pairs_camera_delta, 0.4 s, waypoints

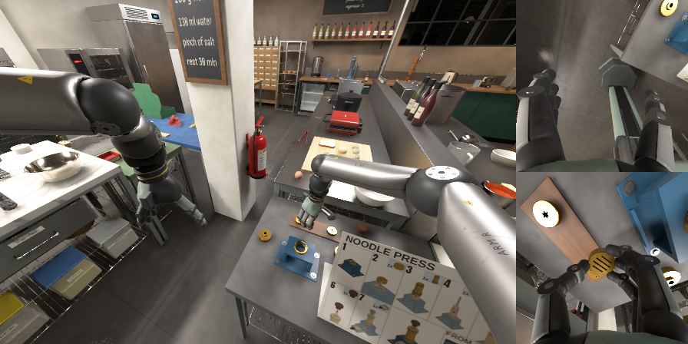R 228 220 763, 0 80 60, -80 36 -49, 35, tips 0 -27 145, 23 14 146, 0 26 148, -23 14 145. L -221 126 454, 0 81 59, 100 5 -7, 126, tips 0 76 145, 23 -74 147, 0 -74 147, -23 -74 147. Base. Camera 715, 0 -81 -59

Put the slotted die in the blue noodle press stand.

R: position x=-55 y=+12 z=-93 rotation rx=-0.5 ry=+6.6 rz=+5.2 grip=-15 thumb thumb_x=+0 thumb_y=+12 thumb_z=-3 index index_x=+0 index_y=-4 index_z=-1 middle middle_x=+0 middle_y=-13 middle_z=-4 ring ring_x=+0 ring_y=-2 ring_z=-1 | L: position x=+0 y=+0 z=+0 rotation rx=+0.1 ry=+0.0 rz=+0.0 | base forward=+0 left=+0 turn_left=+0.0
